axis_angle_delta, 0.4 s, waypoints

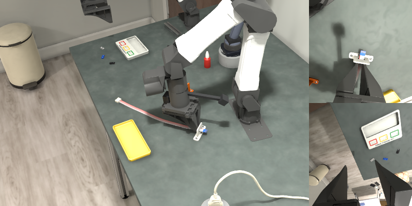R 397 -295 117, -1 -2 -100, -2 100 -2, 75. L 235 311 23, -5 5 -100, 64 77 0, 11. Camera 492 1200 950, -11 -74 -66, -97 23 -9

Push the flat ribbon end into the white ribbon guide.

left position: 0.1 0.1 0.0; rotation: 0.02 -0.53 -0.85 0.3; gripper: 5.4
